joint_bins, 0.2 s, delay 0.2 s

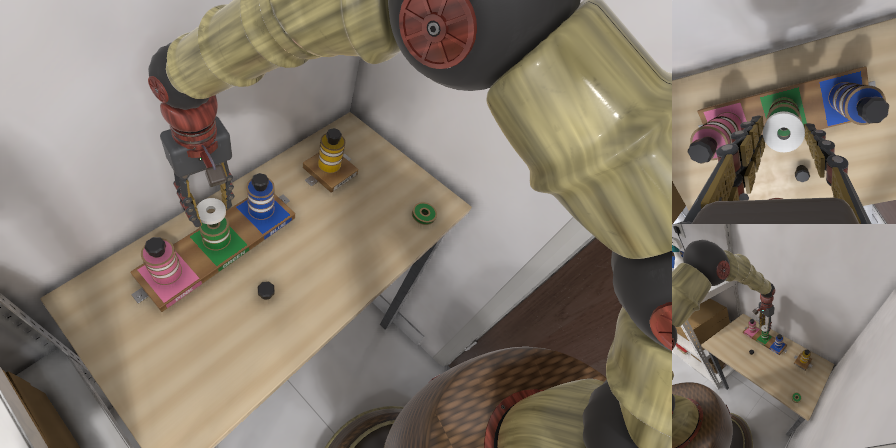R joints -29 29 29 75 0 47 18, 605 320 136, -1 0 -100, 19 -98 0, 51. Torso joints 255. Base. Camera 113 351 793, 48 -30 -82, -37 -92 12

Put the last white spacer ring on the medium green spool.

128 130 129 127 128 125 128 75 128 128 128 128
